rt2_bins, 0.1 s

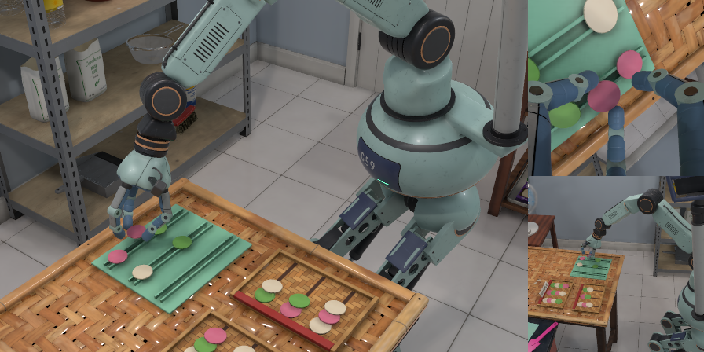R 643 30 70, 40 14 -91, 72 -67 21, 39, tips 0 -28 147, 23 13 146, -24 14 146. Base. Camera 929 944 853, -43 -69 -58, -85 53 0

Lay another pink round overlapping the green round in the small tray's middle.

0 124 135 132 128 128 128 188 128 128 128 128 128 128 128 128 128 128 128 128
